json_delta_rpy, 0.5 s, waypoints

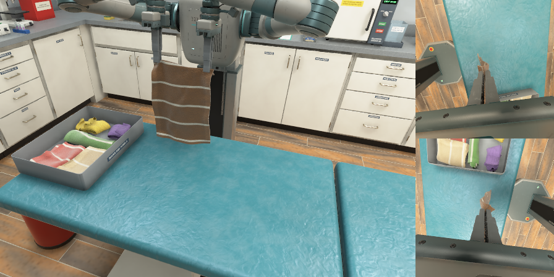R 436 -95 392, 11 0 -99, -99 -1 -11, 3. L 435 106 382, 10 0 -99, 99 0 10, 4. Base. Camera 1352 409 724, -79 -25 -56, -32 95 3

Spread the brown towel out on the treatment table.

{"right": {"position": {"x": 11.1, "y": -1.5, "z": -25.0}, "rotation": {"roll": 0.0, "pitch": -0.1, "yaw": 0.0}, "grip": 0.01}, "left": {"position": {"x": 9.5, "y": 3.2, "z": -25.0}, "rotation": {"roll": 0.2, "pitch": -0.4, "yaw": 0.0}, "grip": 0.02}, "base": {"forward": 0.0, "left": -0.2, "turn_left": 0.0}}
